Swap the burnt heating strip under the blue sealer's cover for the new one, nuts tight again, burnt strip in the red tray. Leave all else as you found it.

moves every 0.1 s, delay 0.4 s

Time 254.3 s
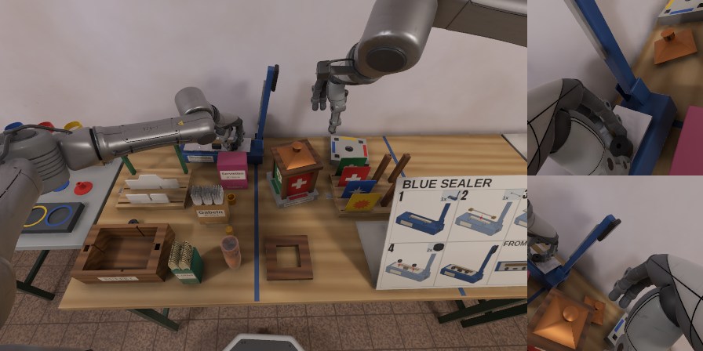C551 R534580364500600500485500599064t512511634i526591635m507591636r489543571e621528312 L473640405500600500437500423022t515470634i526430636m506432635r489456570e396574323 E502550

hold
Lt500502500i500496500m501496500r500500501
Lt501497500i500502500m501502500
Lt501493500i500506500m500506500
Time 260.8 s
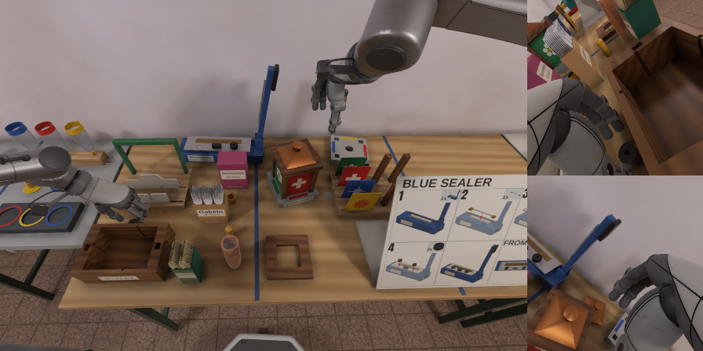C551 R534579365500600500485500599064t512511634i526591635m507591636r489543571e622528312 L405650339500600500400500495040t514477634i526421635m506421635r489456571e351551274 E502550

L500505498t500497500i500502500r500501500e502504504
Lt500490498i500505499m500504499r500500498e501502502
L501499499t500501500i500501500m501500500r499500500
Lt499503501m500500501r500500501
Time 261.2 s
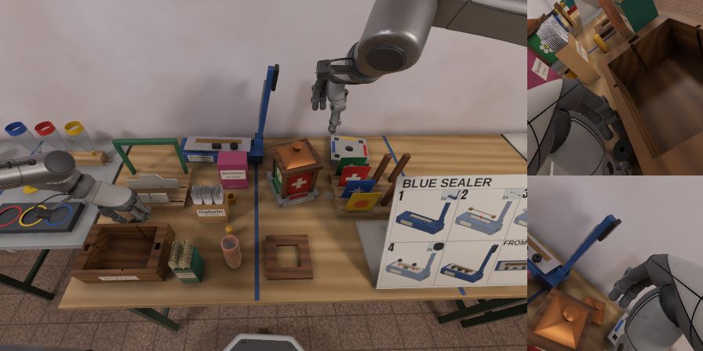C551 R534579365500600500485500599064t512511634i526591635m507591636r489543571e622528312 L405655339500600500400500495031t515471633i525424635m506424634r489456570e352554275 E502550

Li500497501m500502502
L501499499t499503501m500507501
Lm500510500
Lt500501500m500506499
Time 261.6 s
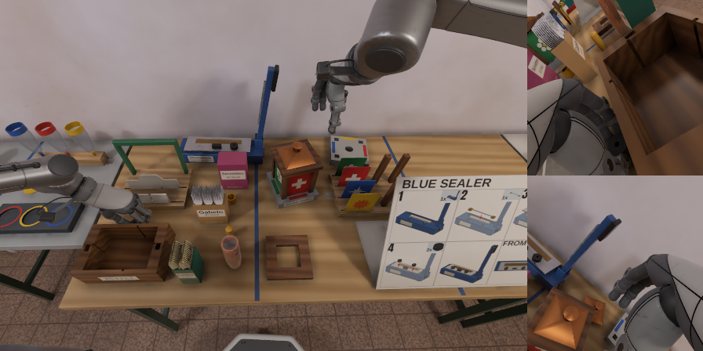C551 R534580365500600500485500599064t512511634i526591635m507591636r489543571e622528313 L405656339500600500400500495029t515470633i526426635m507425635r489457571e352554276 E502550

Lm500506500
Lt501495499i500502499m500502499
Lt501486497i499506499m500505498r500499498
Lt500497500i500503500m500502500r500499500
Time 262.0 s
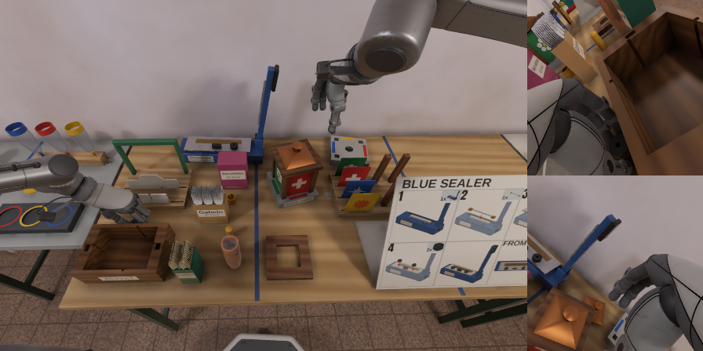C551 R534580365500600500485500599064t512511634i526591635m507591636r489543571e622528312 L405656339500600500400500495028t515473634i526424635m507433636r489457571e352554276 E502550

Lt499503501i500504501m500499501r500500501
Li501506501
Li500510500
Li500506500
